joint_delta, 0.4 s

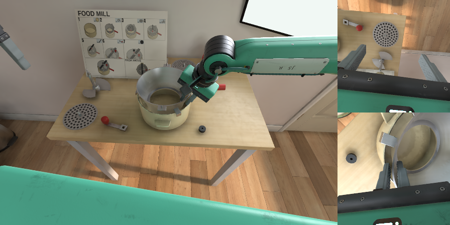R joints 101 28 -100 116 -92 64 -69, 499 8 928, 14 30 -94, 35 87 33, 14. L joints 13 110 6 116 116 -99 27, 395 479 1104, 0 0 -100, 0 100 0, 110. Torso joints 552. Base. Camera 127 13 1335, 60 9 -80, 15 -99 0

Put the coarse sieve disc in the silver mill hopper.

R506505506501510505495512 B500500500
